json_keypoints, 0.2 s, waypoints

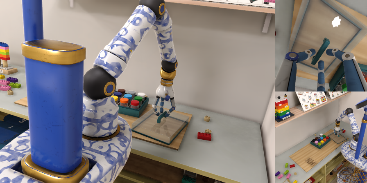R 478 -128 89, -1 0 -100, 15 99 0, 34, tips 0 -26 146, 21 12 146, -22 12 146. Base. Camera -629 -380 625, 88 31 -36, 37 -93 10
{"arm": {"points": [478.6, -128.8, 208.7, 473.9, -155.2, 88.7, 481.9, -101.5, 88.8], "thumb": [0.0, -26.1, 146.0], "index": [21.1, 12.2, 146.0], "middle": [-21.6, 12.5, 145.9]}, "base": [0.0, 0.0, 0.000]}

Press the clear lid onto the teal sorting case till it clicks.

{"arm": {"points": [478.4, -128.6, 197.5, 475.3, -146.7, 77.5, 480.7, -110.0, 77.5], "thumb": [0.0, -16.1, 142.0], "index": [8.1, 5.2, 140.0], "middle": [-9.5, 5.5, 139.9]}}
